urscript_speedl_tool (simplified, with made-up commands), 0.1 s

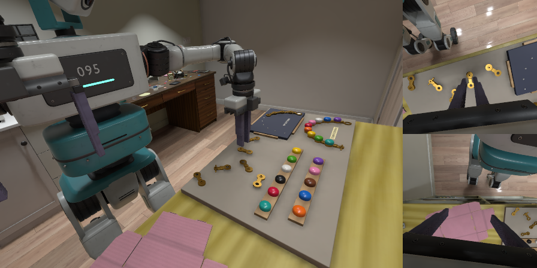R -260 168 250, 0 100 0, 72 0 69, 128. L 110 339 568, 0 100 0, 72 0 69, 20. Base. Camera 1221, -5 47 88, 99 10 0

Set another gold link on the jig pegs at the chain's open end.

right: speedl(in_tool([0.000, 0.000, 0.000, 0.00, 0.00, 0.00]), a=5)
right: rq_move(0)
left: speedl(in_tool([0.003, 0.001, 0.053, 0.00, 0.00, 0.00]), a=5)
left: rq_move(214)
set_base([0.000, 0.000, 0.00])
